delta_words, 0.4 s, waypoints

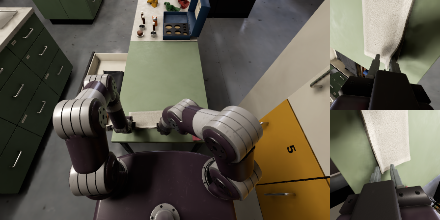R -1 858 384, 0 89 46, 0 -46 89, 30. L -217 860 391, -3 89 46, -1 46 -89, 30. Base. Head 0 60. Camera 1021, 0 87 50, 100 0 0

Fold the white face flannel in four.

R right 13 up 50 near 5 tipnear 14 open 5 L right 1 up 50 near 8 tipnear 13 tipright 1 open 3 B500500500
